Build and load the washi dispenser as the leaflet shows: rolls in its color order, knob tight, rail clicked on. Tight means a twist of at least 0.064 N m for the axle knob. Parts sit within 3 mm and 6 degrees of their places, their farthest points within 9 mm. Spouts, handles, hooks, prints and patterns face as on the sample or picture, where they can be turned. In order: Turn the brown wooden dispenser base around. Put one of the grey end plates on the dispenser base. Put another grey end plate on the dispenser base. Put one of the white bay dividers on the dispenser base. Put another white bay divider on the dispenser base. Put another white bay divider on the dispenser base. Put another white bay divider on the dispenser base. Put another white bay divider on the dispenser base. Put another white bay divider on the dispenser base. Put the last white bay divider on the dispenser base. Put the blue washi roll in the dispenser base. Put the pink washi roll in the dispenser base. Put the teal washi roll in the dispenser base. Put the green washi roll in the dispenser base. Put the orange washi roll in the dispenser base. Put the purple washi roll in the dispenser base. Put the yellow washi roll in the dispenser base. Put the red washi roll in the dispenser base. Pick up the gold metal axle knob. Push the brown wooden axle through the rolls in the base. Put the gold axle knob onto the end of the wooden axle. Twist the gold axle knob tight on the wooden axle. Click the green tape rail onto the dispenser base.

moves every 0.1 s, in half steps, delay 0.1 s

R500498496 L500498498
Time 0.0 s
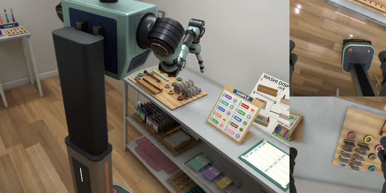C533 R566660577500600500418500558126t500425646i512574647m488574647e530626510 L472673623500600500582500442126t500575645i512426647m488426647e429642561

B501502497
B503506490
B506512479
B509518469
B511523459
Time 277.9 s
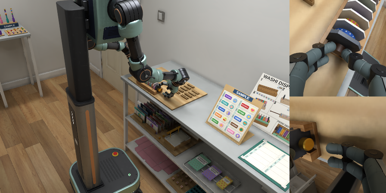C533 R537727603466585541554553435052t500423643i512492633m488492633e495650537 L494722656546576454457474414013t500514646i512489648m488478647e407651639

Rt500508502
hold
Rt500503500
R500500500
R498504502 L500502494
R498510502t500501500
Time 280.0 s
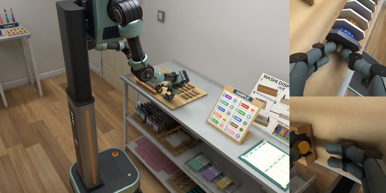C533 R538730604465584542554554436046t500428643i512492633m488492633e498649538 L494722656546576454457474413013t500514646i512489648m488478647e407651639

R519510521t500517506
R511490511t500519506
R498468496t500520506
R481470483t500510502
R471488478t500498498
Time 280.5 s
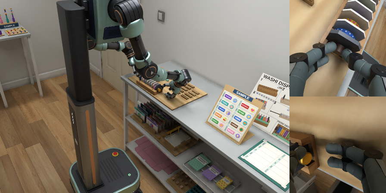C533 R541729607466584541554554435032t500442648i512492633m488492633e501648541 L494722656546576454457473414013t500514646i512490648m488478647e406651639

R479514483t500491496
R494530492t500490496
R504526502t500483495
R507516510t500482494
R511514519t500491498 L500504498500498500500
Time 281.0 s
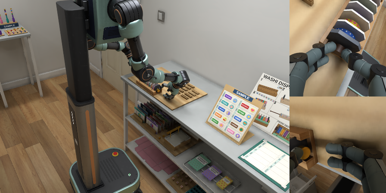C533 R538730604465584542554554435040t500434644i512492633m488492633e498649538 L494722656546576454457474414013t500514646i512489648m488478647e407651639

R517508523t500502502
R513484513t500507505
R500466500t500506505m500501502
R481472485t500509505m500501501
R471486478t500504501
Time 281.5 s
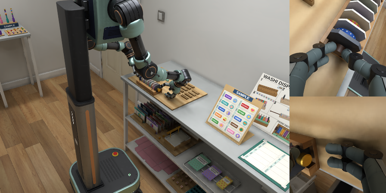C533 R541729607466584541554553435044t500430645i512491633m488492633e501648541 L494722656546576454458474413013t500515646i512490648m488478647e406651639

R477496483t500501499m500500499
Rt500497498
Rt500498499
Rt500499499
hold
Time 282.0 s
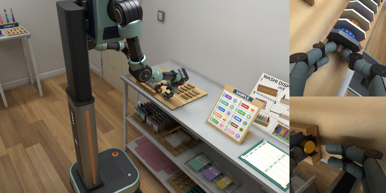C533 R536727604466585541554553435042t500433646i512491633m488492633e495650537 L494722656546576454458474413013t500515646i512490648m488478647e406651639

hold
R495514490500504500500
R493526486500506500500
R500520494t500501500
R508510504
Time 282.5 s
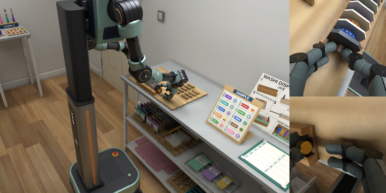C533 R536730603467584542553554434045t500430644i512491633m488492633e495650536 L494722656546576454458474413013t500515646i512490648m488478647e406651639

R517510513t500505501
R521510517498502498500
R512490507
R498468496t500506502
R479470485t500506501
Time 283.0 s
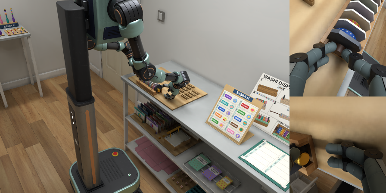C533 R540731605467584542552554433043t500432644i512491633m488492633e499649539 L494722656546576454458474413013t500515646i512490648m488478647e406651639

R467486480t500503501
R475496485
hold
hold
Rt500498500
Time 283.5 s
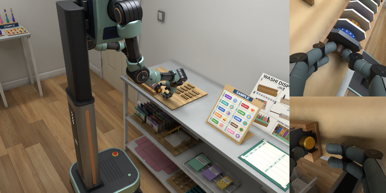C533 R535727602468585542552553433039t500436646i512491633m488492633e492651535 L494722656546576455458474413013t500515646i512490648m488478647e406651639

hold
hold
R500500498
R498504500t500501499
R500516500
R502524500t500499500
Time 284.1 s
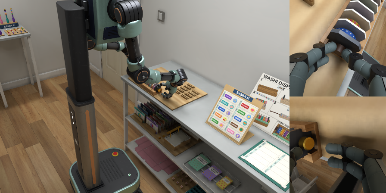C533 R535727602467585542552553433040t500434646i512491633m488492633e492651535 L494722656546576454458474413013t500515646i512490648m488478647e406651639

R508518504t500499500
R515510509t500505501
R519510517t500507502
R521510519t500508502
R510492507t500509503
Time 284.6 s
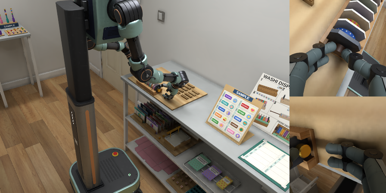C533 R538730604467584543552555434045t500430644i512491633m488492633e497650538 L494722656546576455458474413013t500514646i512490648m488478647e406651639

R498468494
R479468483t500502500
R467484478t500498499
R475496485t500497499
hold
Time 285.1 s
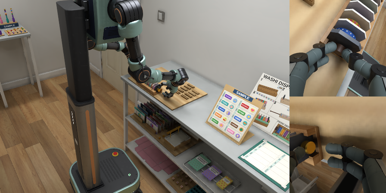C533 R536726603467585542552553433037t500438646i512491633m488492633e492651536 L494722656546576454458474413014t500515646i512490648m488478647e406651639

Rt500499500
Rt500499500
Rt500498500
hold
R500508496t500499500
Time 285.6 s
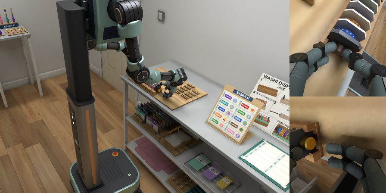C533 R535726603467585542552553433040t500434645i512491633m488492633e492651536 L494722656546576454458474413014t500515646i512490648m488478647e406651639

R502524496t500501500
R506526502
R512514507t500502500
R519508513t500505501
R523512519t500508502
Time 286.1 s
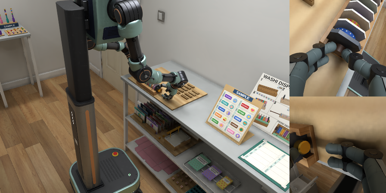C533 R536730603467584543552554434045t500429644i512491633m488492633e495650537 L494722656546576455458474413013t500515646i512490648m488478647e406651639

R519502513t500511503
R504478502t500512503
R487466491t500508502
R471476480t500502500
R471492480t500497499
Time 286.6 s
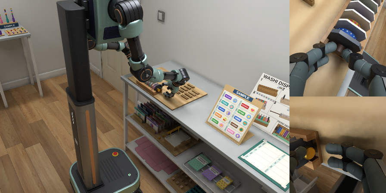C533 R538727604467585542552553433033t500441647i512491633m488492633e496650538 L494722656546576454458474413014t500515646i512490648m488478647e406651639

Rt500493499
R498498498
hold
hold
hold
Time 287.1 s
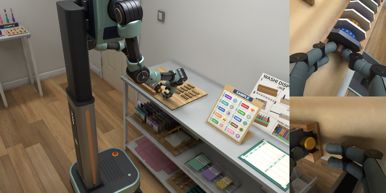C533 R535726602467585542552553433040t500435646i512491633m488492633e492651535 L494722656546576454458474413014t500515646i512490648m488478647e406651639

R500516498t500501500
R504530498
R510522503t500498499
R515510509t500502500
R521510517t500507501
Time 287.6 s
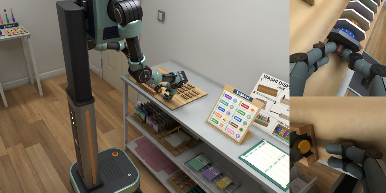C533 R536730603467584543552554434045t500429644i512491633m488492633e494651536 L494722656546576455458474413014t500515646i512490648m488478647e406651639

R521510519t500509502
R510492507t500510503
R498468494t500510503
R479468483t500505501
R467484478t500501499
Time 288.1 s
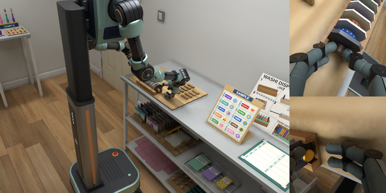C533 R539727605467585542552553433035t500439646i512491633m488492633e497650538 L494722656546576454458474413014t500515646i512490648m488478647e406651639

R477496485t500495499
hold
hold
Rt500498500
hold
